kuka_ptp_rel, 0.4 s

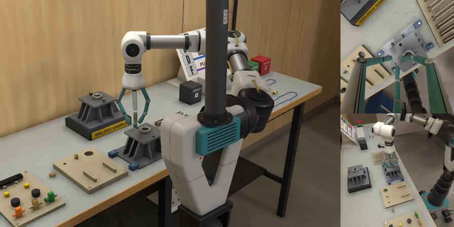R joints 109 41 -98 98 -78 91 28, 511 -119 129, -2 -1 -100, -88 -48 2, 31, tips 0 -24 198, 19 11 198, -18 11 198. Torso joints 304. Base. Camera -668 705 868, 69 -58 -44, -64 -77 2

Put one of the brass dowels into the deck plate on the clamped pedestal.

PTP_REL {A1 -0.89, A2 -12.97, A3 0.12, A4 -11.06, A5 0.68, A6 -1.27, A7 17.18}
GRIP(12.0)
SET_thumb({thumb_x 0.0, thumb_y -3.6, thumb_z 2.1})
SET_index({index_x 6.6, index_y 3.7, index_z 3.6})
SET_middle({middle_x -7.7, middle_y 4.2, middle_z 3.6})
